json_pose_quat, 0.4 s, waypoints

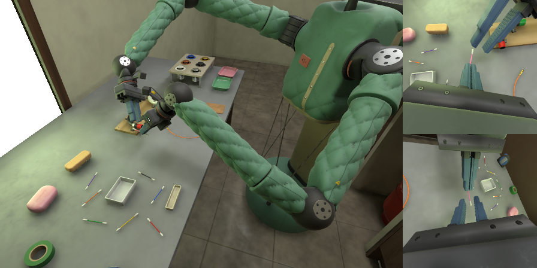R 908 -12 134, 0 77 -63, 63 49 60, 20. L 889 41 114, 54 -36 -76, -76 -60 -25, 1. Camera 931 699 619, -29 -72 -63, -94 35 2
{"right": {"position": [0.908, -0.012, 0.134], "rotation": [0.143, -0.304, -0.852, -0.403], "gripper": 0.020}, "left": {"position": [0.889, 0.041, 0.114], "rotation": [0.033, 0.824, -0.448, 0.345], "gripper": 0.001}}

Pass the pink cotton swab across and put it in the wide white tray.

{"right": {"position": [0.908, 0.012, 0.111], "rotation": [0.141, -0.299, -0.854, -0.403]}, "left": {"rotation": [0.033, 0.824, -0.447, 0.345], "gripper": 0.000}}
